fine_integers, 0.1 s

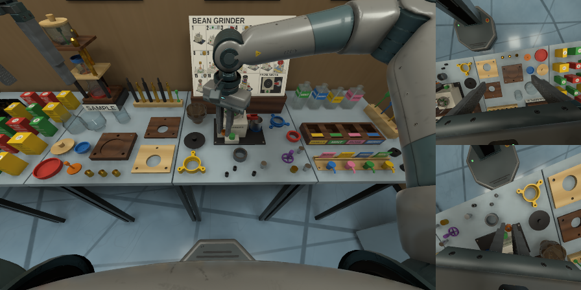R 511 -27 135, -1 1 -100, 50 86 1, 19. L 479 407 352, 0 0 -100, 0 100 0, 128. Base. Camera 130 1 543, 61 -1 -79, -1 -100 0
51077,-2677,13499,-8156,-30258,-117,1877,47853,40735,35154,16,-31404,16,12800,0,0,0

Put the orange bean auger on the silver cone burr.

57571,-4570,16303,-8179,-30310,-104,1485,47856,40750,35141,16,-31410,15,12800,-6,13,-2
